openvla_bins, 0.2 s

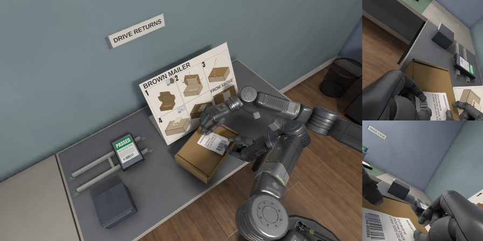R 99 49 847, -46 77 44, -77 -10 -63, 3, tips 15 35 123, 15 61 125, 6 43 74, -10 40 66, -22 39 60. L 181 83 778, -61 -24 75, 47 -87 11, 3, tips 16 -36 123, 15 -66 125, 6 -44 74, -10 -40 66, -21 -39 59. Base. Camera 1644, -8 -56 -82

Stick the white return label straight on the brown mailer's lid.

128 128 128 128 128 128 53 128 127 129 128 128 128 128 128 128 128 128 128 128 128 128 128 128 128 128 128 128 0 129 119 125 129 138 125 128 128 128 128 128 127 128 128 127 128 128 128
